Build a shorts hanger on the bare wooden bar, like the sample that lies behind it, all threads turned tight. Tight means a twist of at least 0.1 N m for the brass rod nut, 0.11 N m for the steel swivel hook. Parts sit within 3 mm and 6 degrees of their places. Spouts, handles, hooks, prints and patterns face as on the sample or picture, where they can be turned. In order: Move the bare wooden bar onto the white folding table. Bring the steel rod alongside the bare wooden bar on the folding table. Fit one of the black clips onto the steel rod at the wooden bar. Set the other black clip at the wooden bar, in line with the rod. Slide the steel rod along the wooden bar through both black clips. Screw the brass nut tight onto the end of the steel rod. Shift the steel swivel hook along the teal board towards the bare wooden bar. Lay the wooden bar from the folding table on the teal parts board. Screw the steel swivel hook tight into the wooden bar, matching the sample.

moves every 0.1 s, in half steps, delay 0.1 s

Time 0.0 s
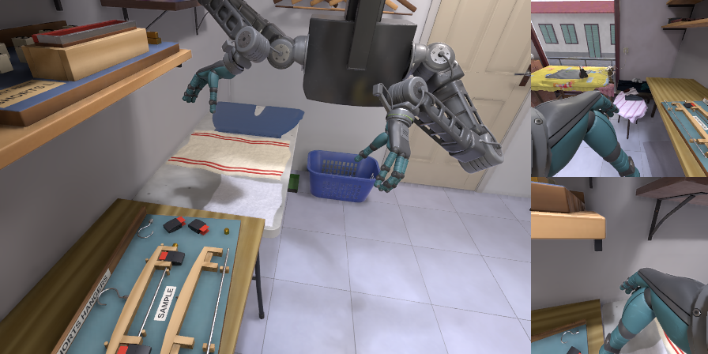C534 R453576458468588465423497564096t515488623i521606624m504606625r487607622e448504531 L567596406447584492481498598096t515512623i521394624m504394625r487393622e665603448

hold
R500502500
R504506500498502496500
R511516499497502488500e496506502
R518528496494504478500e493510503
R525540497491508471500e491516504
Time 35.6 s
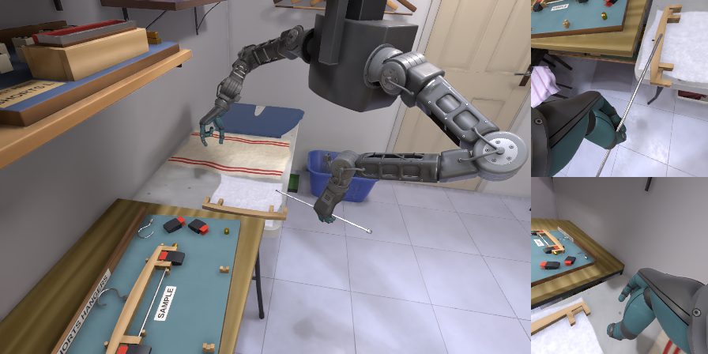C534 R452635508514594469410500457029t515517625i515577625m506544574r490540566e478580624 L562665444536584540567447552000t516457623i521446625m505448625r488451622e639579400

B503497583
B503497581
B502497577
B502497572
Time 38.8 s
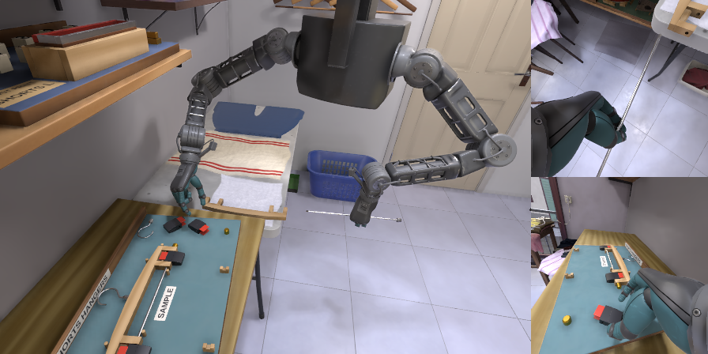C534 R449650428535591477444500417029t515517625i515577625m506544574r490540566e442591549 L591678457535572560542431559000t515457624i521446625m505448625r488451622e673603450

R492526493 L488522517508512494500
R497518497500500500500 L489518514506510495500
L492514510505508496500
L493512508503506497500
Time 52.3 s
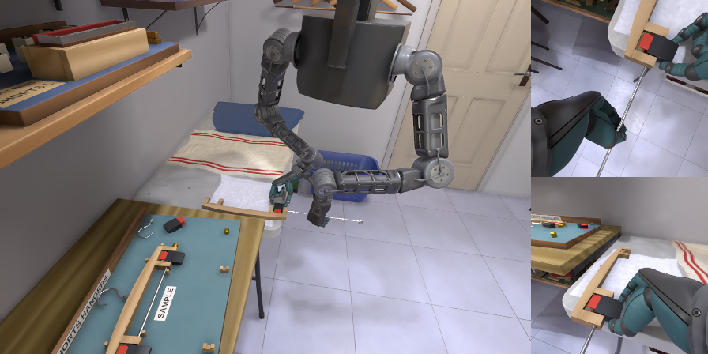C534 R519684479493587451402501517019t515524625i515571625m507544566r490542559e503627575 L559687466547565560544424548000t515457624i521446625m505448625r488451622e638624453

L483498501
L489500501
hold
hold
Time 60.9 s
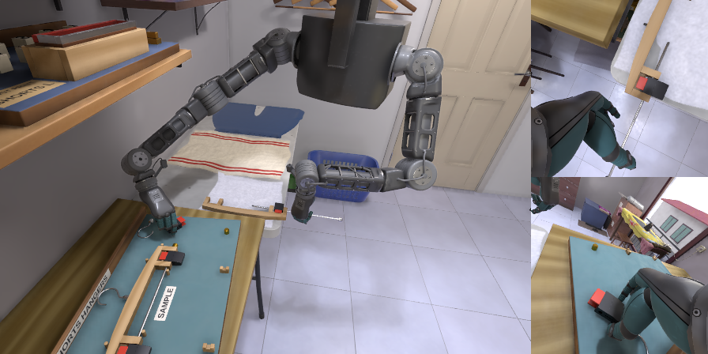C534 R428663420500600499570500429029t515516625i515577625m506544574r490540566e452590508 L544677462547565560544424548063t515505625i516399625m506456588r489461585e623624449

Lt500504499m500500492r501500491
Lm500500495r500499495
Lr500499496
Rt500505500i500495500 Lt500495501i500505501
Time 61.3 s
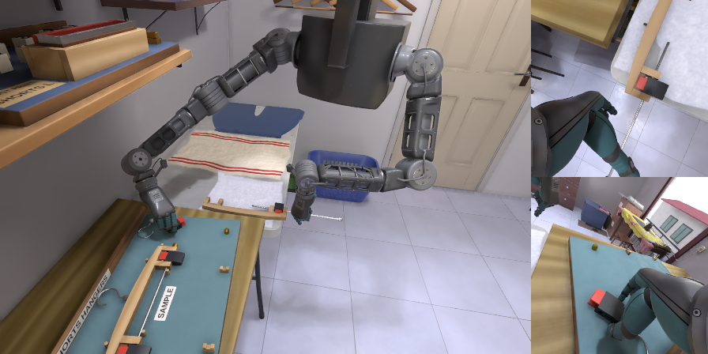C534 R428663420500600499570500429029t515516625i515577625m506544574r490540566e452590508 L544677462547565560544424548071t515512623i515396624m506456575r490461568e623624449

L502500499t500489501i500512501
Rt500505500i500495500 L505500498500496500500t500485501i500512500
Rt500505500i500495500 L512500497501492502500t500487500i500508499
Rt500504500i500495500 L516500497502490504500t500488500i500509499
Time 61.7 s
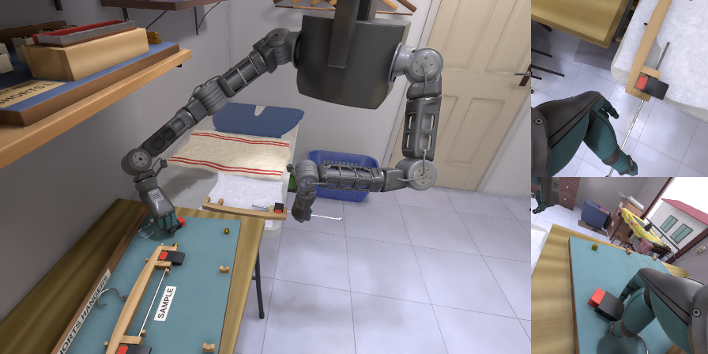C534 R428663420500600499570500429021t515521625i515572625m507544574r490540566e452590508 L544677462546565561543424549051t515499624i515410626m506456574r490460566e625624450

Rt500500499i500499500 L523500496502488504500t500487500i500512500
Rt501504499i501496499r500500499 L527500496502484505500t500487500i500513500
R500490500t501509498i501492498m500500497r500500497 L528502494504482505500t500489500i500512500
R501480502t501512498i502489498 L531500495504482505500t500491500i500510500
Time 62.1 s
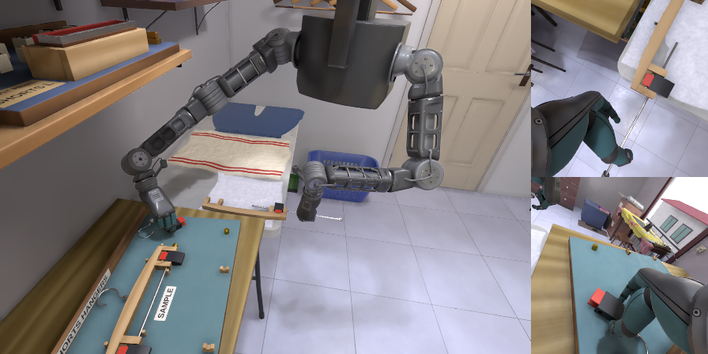C534 R428663420500600499570500429020t515522624i515570625m507544574r490540565e452590508 L549677461537565566541425552028t515483624i515423625m506456574r490460566e633624451

R501468506500506500500i501490498m500500497r500500497 L528500494502482505500t500493500i500505500
R503462516501516502500i501489498m500500497r500500497 L528500494502482505500t500498500i500504500
R509464529499528503500m500500497e456498592 L527502496502482505500t500501500i500501500
R514470540499538503500m500500497r500500497 L529502496502482504500t500497499i500506499m500500499r500500499
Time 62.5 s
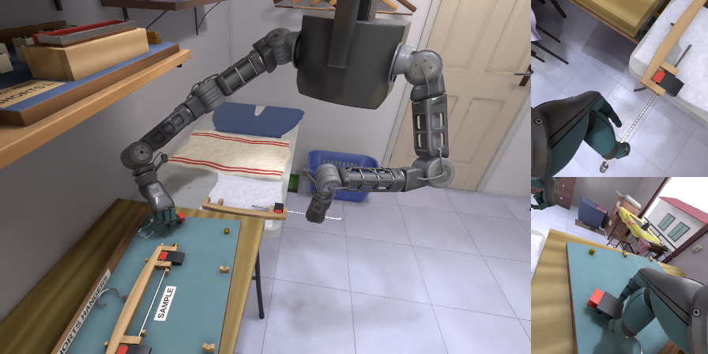C534 R429657422499600500565501424018t515523624i515570625m507544569r490540561e446589520 L554677460526565571537425555018t515476624i515431625m506456574r490460566e642623454

R519482551498548501500 L529504496502482504500t501500500i499500500m500501500
R522492554496554502500m500500497r500501497 L529502496501484506500t500496499i500504499m500500499
R526500556497556503500 L529504496501482506500t500501500i500499500m500500501
R526500556497558503500m500500497r500501498 L529504496501482506500t500496500i500503500m500499500
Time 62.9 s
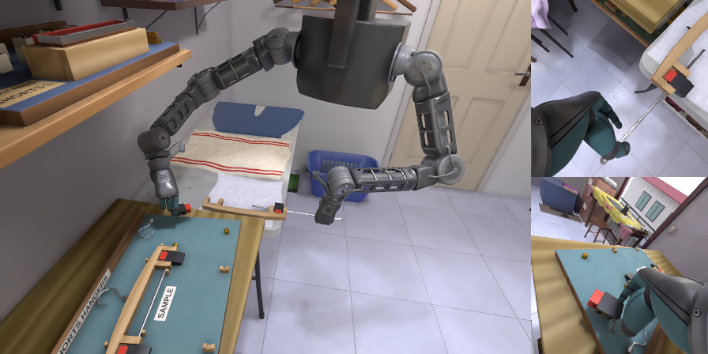C534 R432654431496600499540501408018t515523624i515570625m507544566r490540559e441588537 L559677459516565574533426558015t515475624i515433625m506457574r490460566e649622456

R526500556498558501500 L528504494502482505500t501493499i501507499m500500497r500500498
R526500556498558501500 L529504496502484505500t501490498i501510498r500500497
R526502556501558502500m500501499r500501499 L529506496500484504500t499503501i499496501m500500501r500500501
R526504556502558504500 L529504496500482504500t499506501
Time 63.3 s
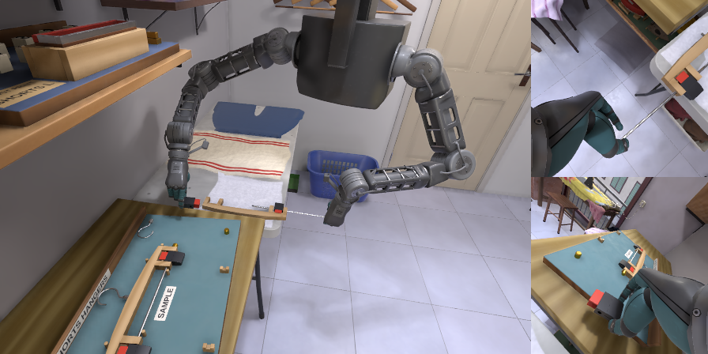C534 R437654444494600500496500400018t515523624i515570625m507544564r490541557e439583557 L565678459503565576528426562003t516467623i516441624m506457571r490460563e660618460

R523506555500558504500 L527504496501482506500
R520510554500560504500 L527506496501482506500m500500501
R520512554502560504500 L527506496500484504500
R520514554502560504500 L529506496498482505500
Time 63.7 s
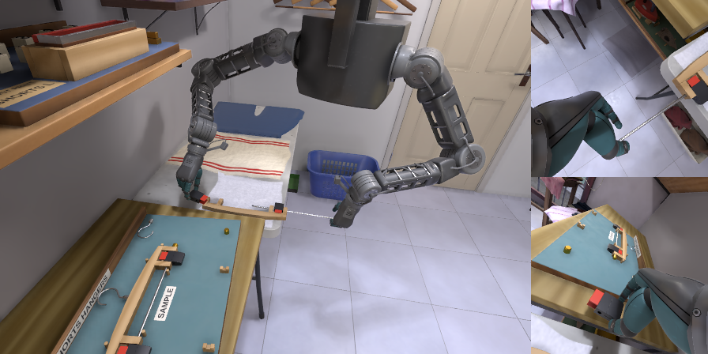C534 R442655456492600504456500410019t515523624i515570625m507545563r490542556e441585563 L570679458491565576522427565014t515474624i515432626m506456574r490460566e668614463

R520518554503558503500 L529506496498482505500
R521522556503558503500 L529508496501482506500
R523522555503558503500e514528496 L527506496501484506500
R523522555503558503500 L525506497498484505500
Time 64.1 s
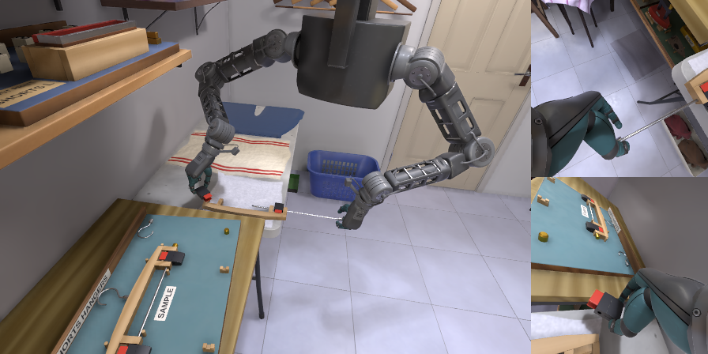C534 R446658466492599508427500431019t515523624i515570625m507545563r490542556e443588565 L575681457481565574517428567015t515474624i515432626m506456574r490460566e673610466

R521522556505558502500 L523504496498486505500
R522524558505558502500 L519504498500488504500
R521522556505558502500 L514504498501492502500
R520522554504558500500 L508502498500494500500
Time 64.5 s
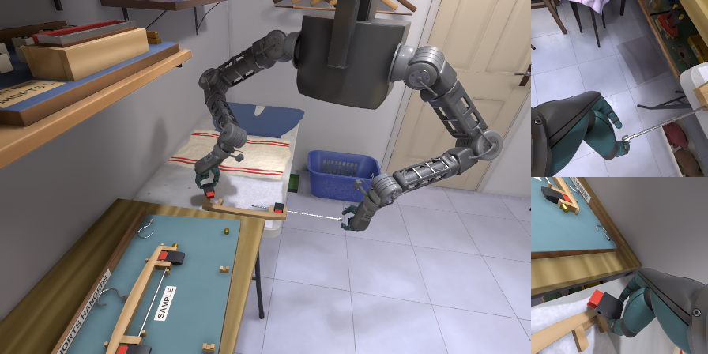C534 R451663479496599514404500471019t515523624i515570625m507545563r490542556e448597564 L580682456470564571513429569015t515474624i515432626m506456574r490460566e680605469

R517528552504554500500
R516538545504546500500
R513544534504534500500
R509544524502524499500
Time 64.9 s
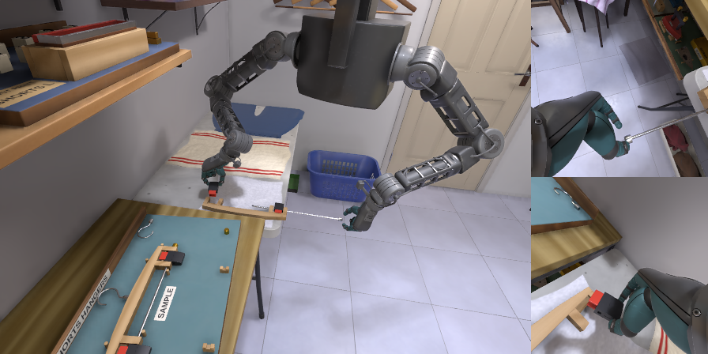C534 R455670489501599517400500507019t515523624i515570625m507545563r490542556e453603564 L580682456469564570511429570015t515474624i515432626m506456574r490460566e680605469

R504538514502512499500e511512495
R502528505e506506493
R499514498
R499506498500500500500
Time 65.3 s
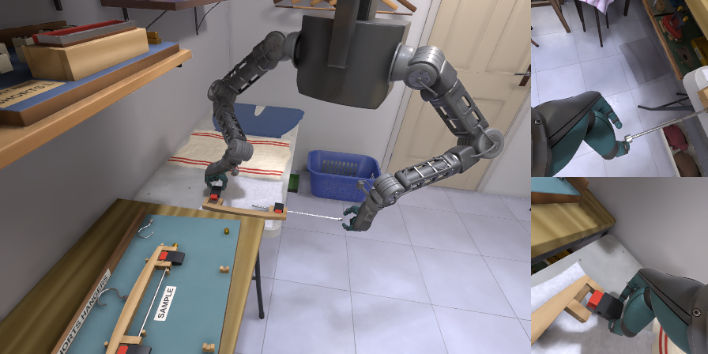C534 R456677492503598518401501515019t515523624i515570625m507545563r490542556e455605564 L580682456469564570511429570015t515474624i515432626m506456574r490460566e680605469

hold
hold
R500502500496500502500 L501502502
R500506500493500503500 L500506504
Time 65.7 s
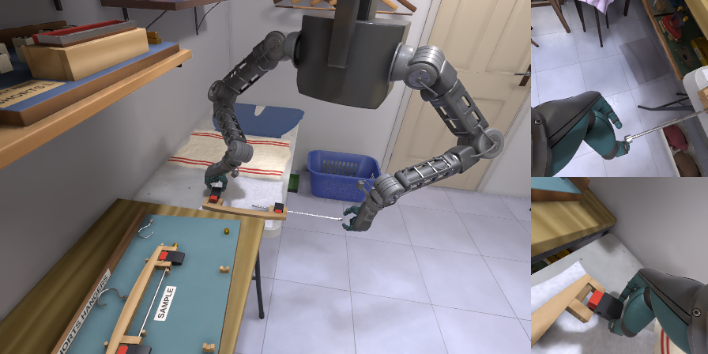C534 R456677491503598518401501515019t515523624i515570625m507545563r490542556e455605564 L580682456469564570511429570015t515474624i515432626m506456574r490460566e680605470

R500514500486498504500 L500510509
R501516497483498506500 L498512510499500503500
R501516497480498505500 L498512510
R501512497479500503500 L499512512
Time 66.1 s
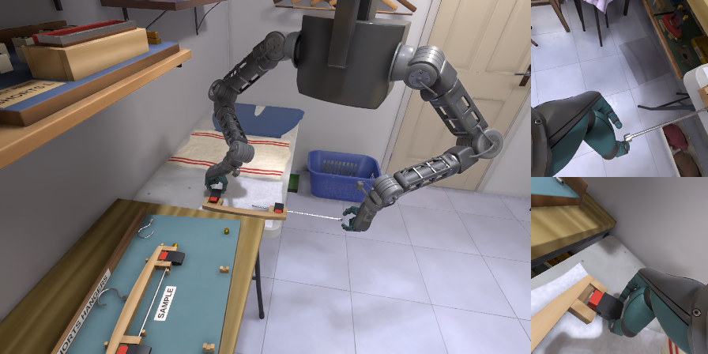C534 R456680491500600508401499514019t515523624i515570625m507545563r490542556e455605567 L580684458468564570512429570015t515474624i515432626m506456574r490460566e680606471

R498510496479500503500 L496510511
R498510496479500503500 L494510511
R499510498482500504500 L495510509
R500510500482500504500 L495508509
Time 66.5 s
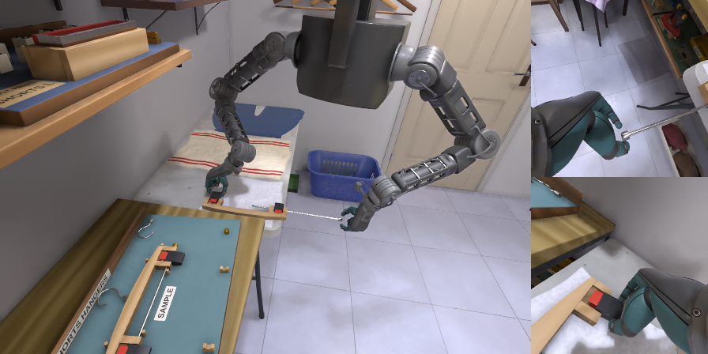C534 R455682490498600496401499514019t515523624i515570625m507545563r490542556e455603570 L579686459468564570512430570015t515474624i515432626m506456574r490460566e679607472

R499506498487500501500 L496506506
R499504498494500501500 L497504503
hold
hold
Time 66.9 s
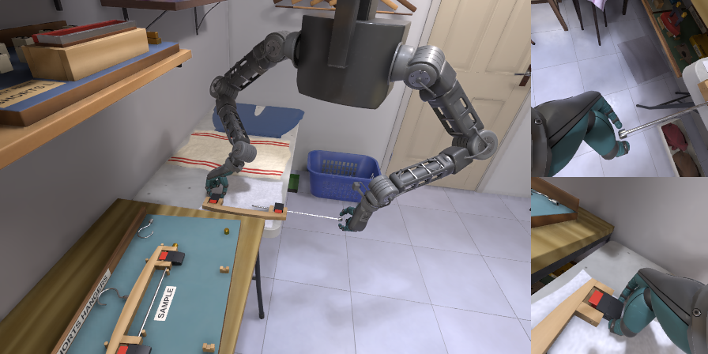C534 R455683489497599487401498514019t515523624i515570625m507545563r490542556e456603572 L579687461468564570512430570015t515474624i515432626m506456574r490460566e678608473

hold
hold
Lt500496501i500507500
R501500497497500499500
Lt500495500i501507499
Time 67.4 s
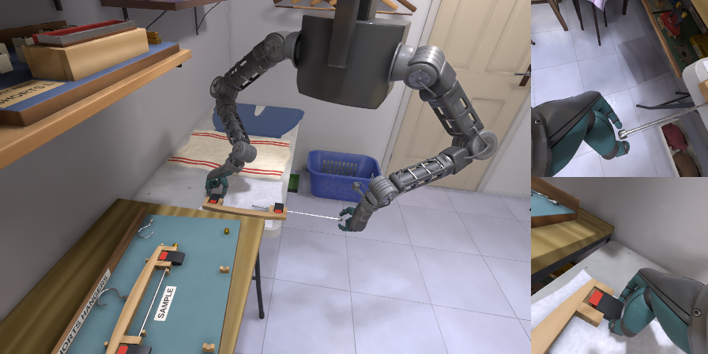C534 R455683489496599487401498514019t515523624i515570625m507545563r490542556e456603572 L578687461468564570512430570013t515474624i515434626m506456574r490460566e678608473

R499500498497502499500 L501500502t500494500i501507500
Lt500494500i501506500
R499502498 L500500500t500498499i500502499
L497498499t501494498i501506497m500500499r500500499
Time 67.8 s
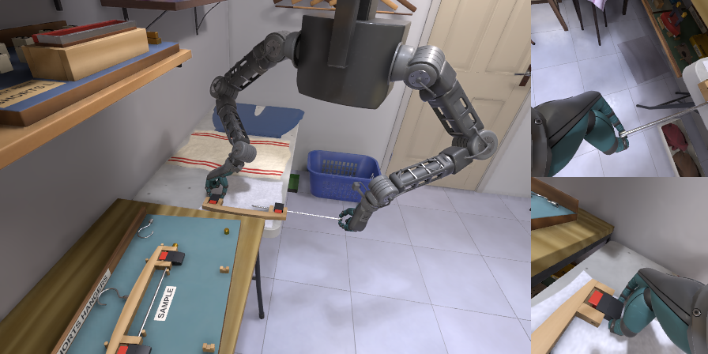C534 R455683488497599485401499515019t515523624i515570625m507545563r490542556e456603572 L579687461468564570512430570005t515469625i516441627m506456574r490460566e678608473

L494498501t501490496i502510496m500500497r500500497
L487494501t501488496i502511496
L483492501502500499500i502512496m500500497r500500497
L474492501m500500497r500500497
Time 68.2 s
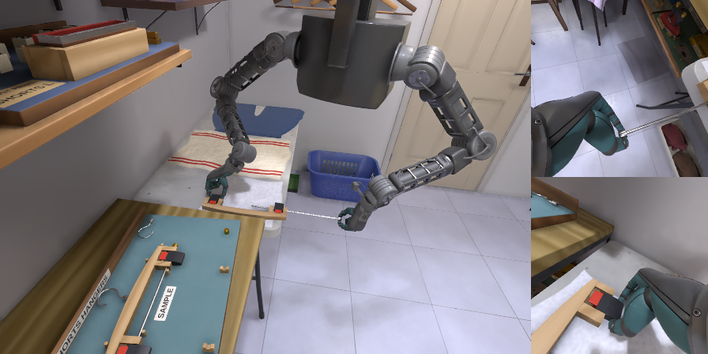C534 R455684488497599485401499515019t515523624i515570625m507545563r490542556e456603572 L577686461468564570512430570004t515468624i516441625m506456571r490460563e677609473

L467494504m500500497
L459498506m500500497r500500497
L453500508
L451500507m500500497r500499497
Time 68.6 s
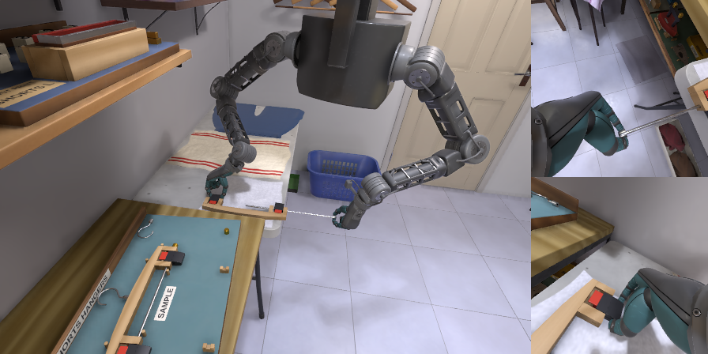C534 R455684488497599485401499515019t515523624i515570625m507545563r490542556e456603572 L571685462469564571512429569004t515468624i516441625m506456568r490460560e673613474

L449498508e461528496
L451500507m500500497r500499498
L451500507
L453500508
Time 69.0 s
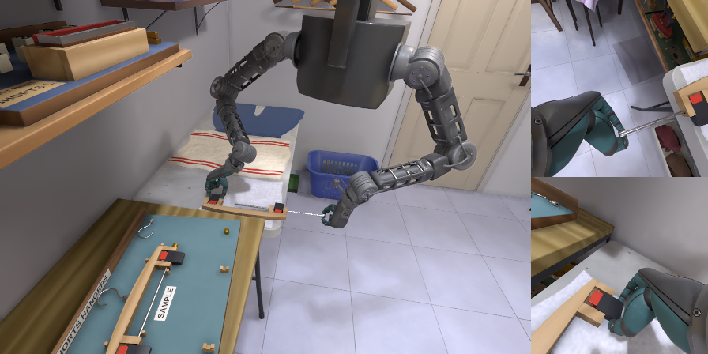C534 R455684488497599485401499515019t515523624i515570625m507545563r490542556e456603572 L561685463469564570512429569004t515468624i516441625m507456565r490459557e665619473

L457500507m500499498r500498499
L467500504
L479500503
L490500502
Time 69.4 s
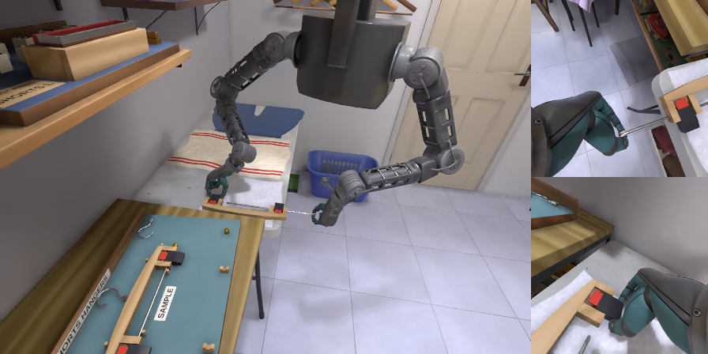C534 R455684488497599485401499515019t515523624i515570625m507545563r490542556e456603572 L552685465469564571512429569004t515468624i516441625m507455563r490457556e657623474

hold
hold
hold
hold
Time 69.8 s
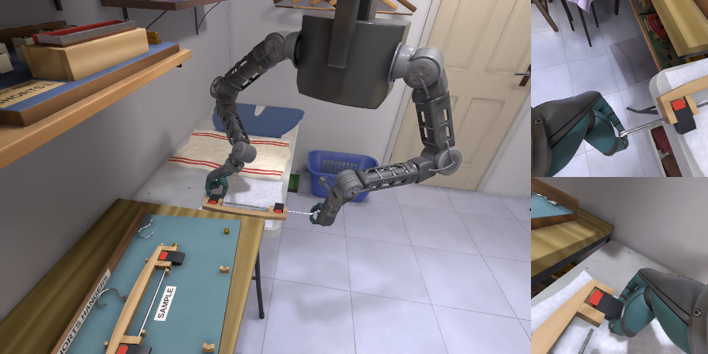C534 R455684488497599485401499515019t515523624i515570625m507545563r490542556e456603572 L551686465469564571512429569004t515468624i516441625m507455562r490457556e656624474

hold
L500502500
hold
hold
hold
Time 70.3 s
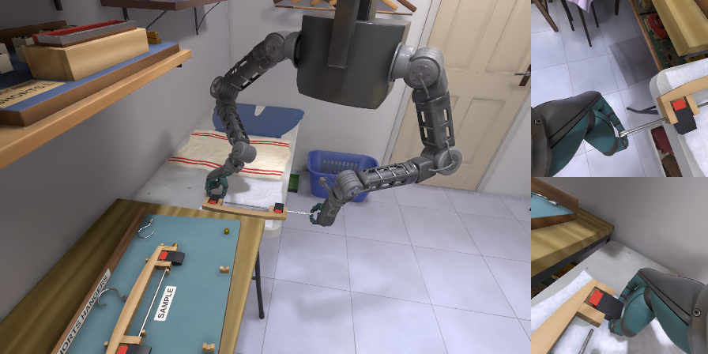C534 R455684488497599485401499515019t515523624i515570625m507545563r490542556e456603572 L551686465469564571512429569004t515468624i516441625m507455562r490457556e656624474

L501500502
hold
L499502503
L499502503
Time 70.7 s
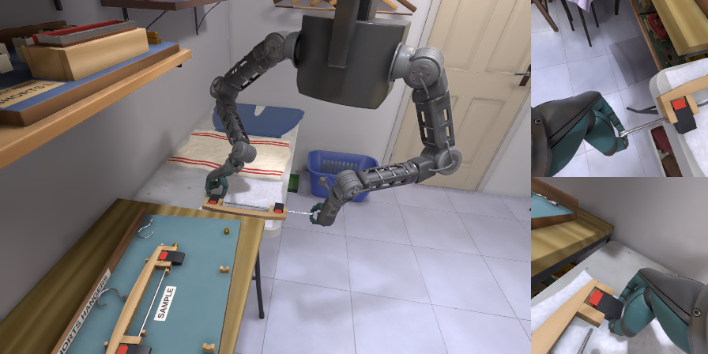C534 R455684488497599485401499515019t515523624i515570625m507545563r490542556e456603572 L551686465469564571512429569004t515468624i516441625m507455562r490457556e656624474

hold
hold
R499500498
L498500501
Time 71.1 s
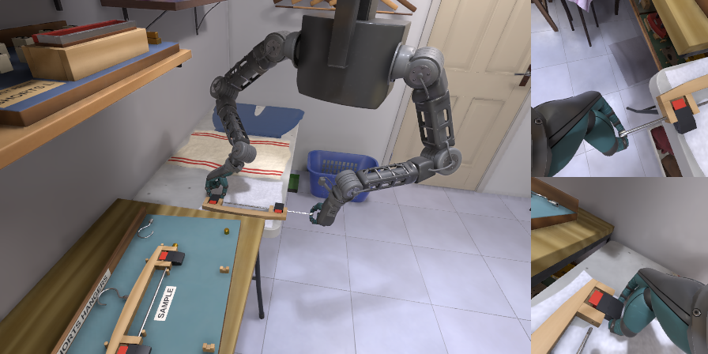C534 R455684488497599485401499515019t515523624i515570625m507545563r490542556e456603572 L551686466469564571512429569004t515468624i516442625m507455562r490457556e656624475

L496500502
L494500501
L492500502
L490500502
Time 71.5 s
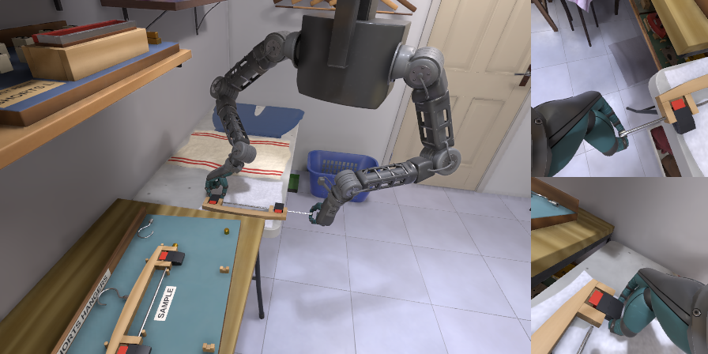C534 R455684488497599485401499515019t515523624i515570625m507545563r490542556e456603572 L550686466469564570512429569004t515468624i516442625m507455562r490457556e655624475

L488500503
L488500503
L487500501
L489500501
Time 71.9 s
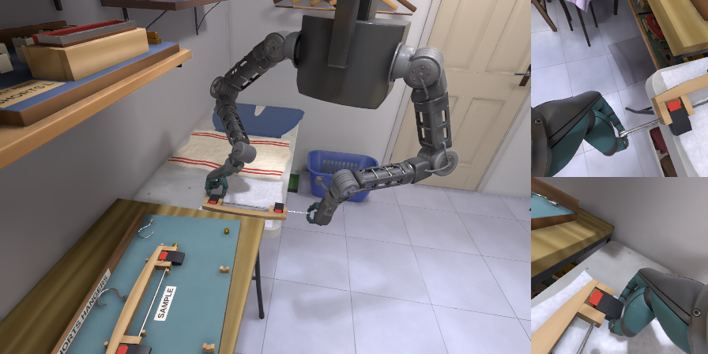C534 R455684488497599485401499515019t515523624i515570625m507545563r490542556e456603572 L548686466469564571512429569004t515468624i516442625m507455562r490457556e653625475

L491500500
L494500501
hold
hold
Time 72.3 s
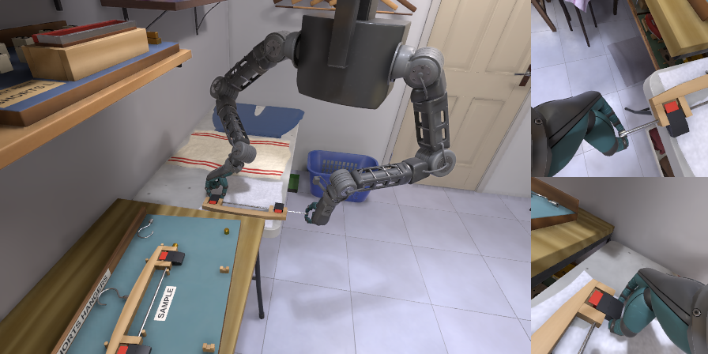C534 R455684488497599485401499515019t515523624i515570625m507545563r490542556e456603572 L546686466469564571512429569004t515468624i516442625m507455562r490457556e652626475

hold
L498500501
L496500500
L490500502
L487500501
L484500503
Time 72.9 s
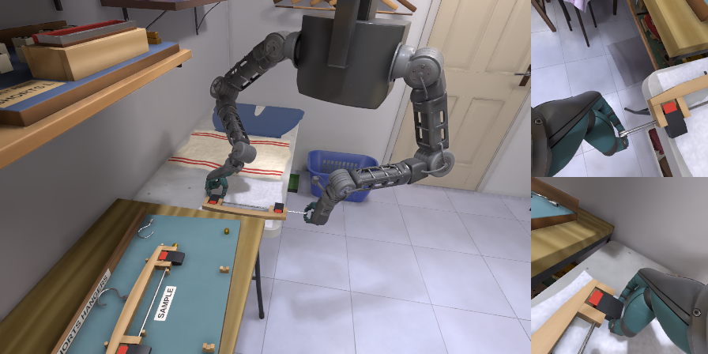C534 R455684488497599485401499515019t515523624i515570625m507545563r490542556e456603572 L545686467469564571512429569004t515468624i516442625m507455562r490457556e650626475

L484500503
L480500505
L479500503
L477500504
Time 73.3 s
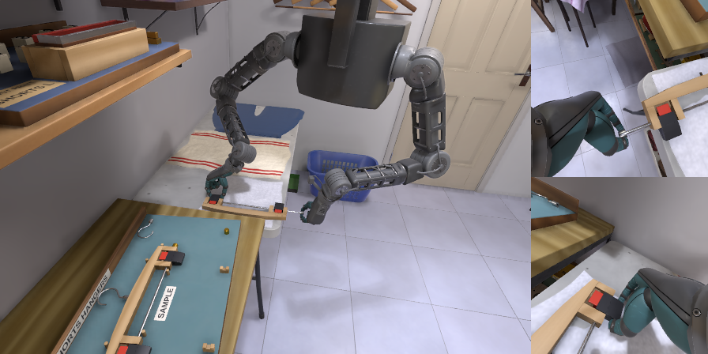C534 R455684488497599485401499515019t515523624i515570625m507545563r490542556e456603572 L542686467469564571512429569004t515468624i516442625m507455562r490457556e648627475

L476500505
L476500505
L477500502
L477500502
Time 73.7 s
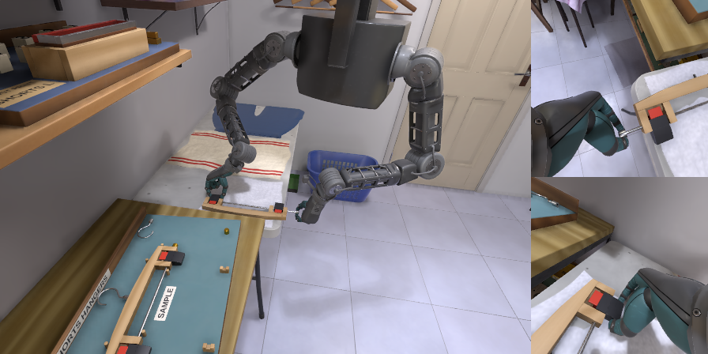C534 R455684488497599485401499515019t515523624i515570625m507545563r490542556e456603572 L537686468469564571512429569004t515468624i516442625m507455562r490457556e644629475

L477500504
L477500504
L477498504
L481498502
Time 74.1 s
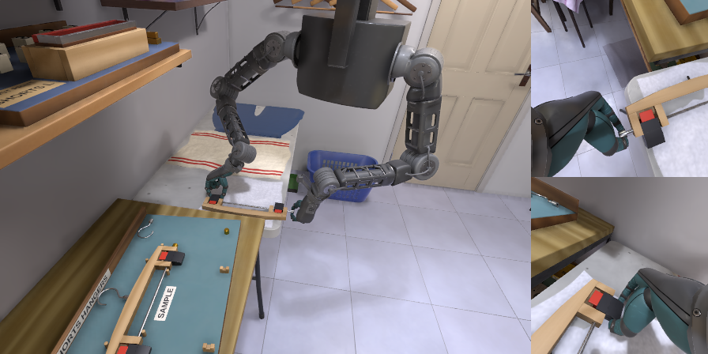C534 R455684488497599485401499515019t515523624i515570625m507545563r490542556e456603572 L532686469469563571512429569004t515468624i516442625m507455562r490457556e638630475

L486500502
L491500500
L494500501
hold
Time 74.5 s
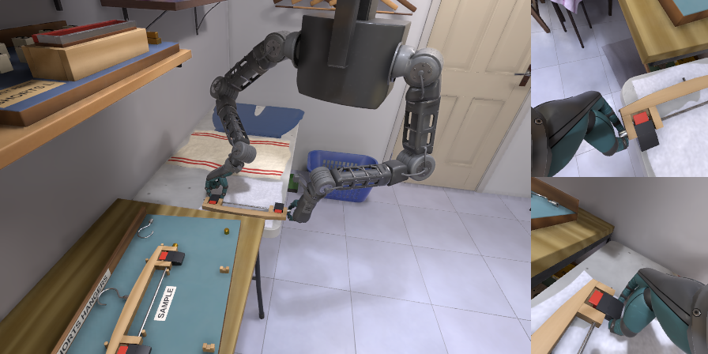C534 R455684488497599485401499515019t515523624i515570625m507545563r490542556e456603572 L529686469469564571512429569004t515468624i516442625m507455562r490457556e636630475

hold
hold
Rt500505499i501494499
Rt499500500i500499500
Rt500498500i500502500
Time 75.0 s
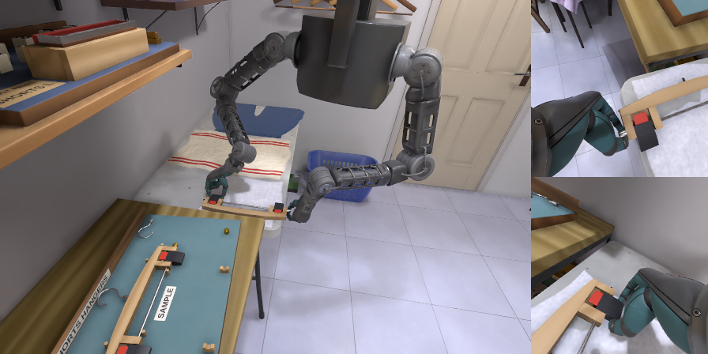C534 R455684488497599485401499515020t515522624i515570626m507545563r490542556e456603572 L529686469469564571512429569004t515468624i516442625m507455562r490457556e636631475

Rt500496500i500504500
Rt500494500i500507500m500499503r500499502
Rm500500506r500499505
Rt500497500m500500506r500499506
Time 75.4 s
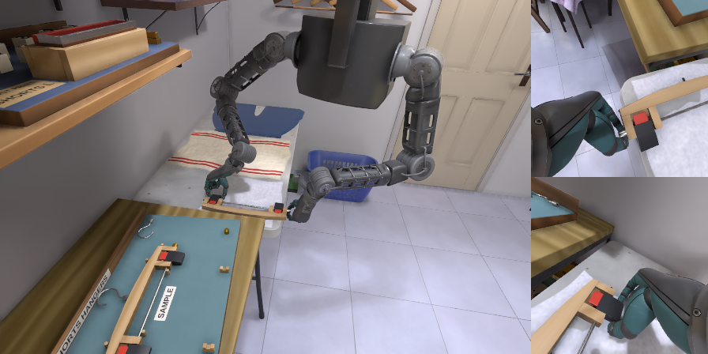C534 R455684488497599485401499515027t515518624i515576626m507544565r490542557e456603572 L529686469469564571512429569004t515468624i516442625m507455562r490457556e636631475

Ri500501500m500500506r500499506
Rm500499505r500499505
Rm500499504
R500496500r500500502
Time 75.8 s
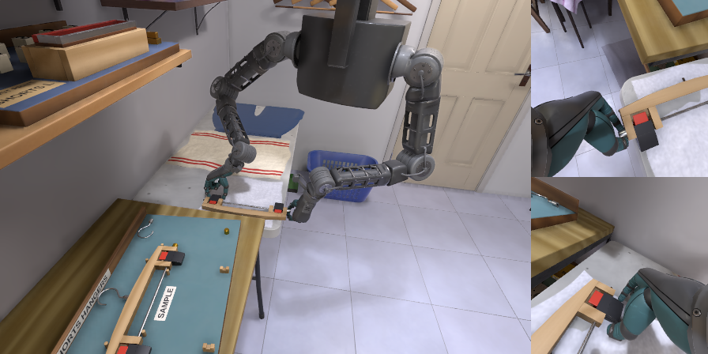C534 R455684488497599485401499515030t515516624i515577626m507543572r490540565e456603572 L529686469469564571512429569004t515468624i516442625m507455562r490457556e636631475

R500492500
R500484500
R498472501
R500460496502496499500
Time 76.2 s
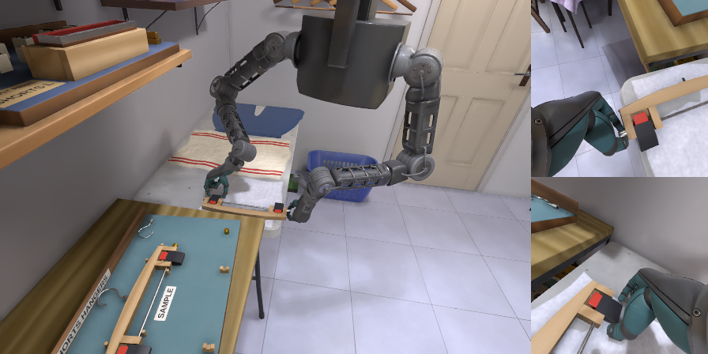C534 R455681488497599485401499515030t515516624i515577626m507543574r490540566e455602572 L529686469469564571512429569004t515468624i516442625m507455562r490457556e636631475

R501452488504490500500e480480496
R506450475509480500500e480484485
R509452463513470500500e483490477
R514458449521458502500e487500466
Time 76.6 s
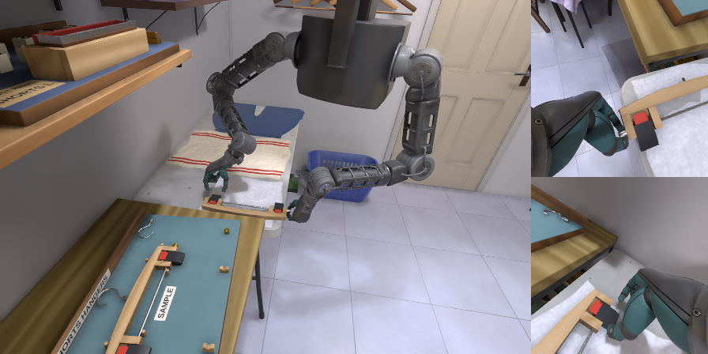C534 R456671484498600490400499502030t515516624i515577626m507543574r490540566e451599570 L529686469469564571512429569004t515468624i516442625m507455562r490457556e636631475

R516460438523448503500
R519462432527444505500
R521462431526442508500
R523466430525440511500
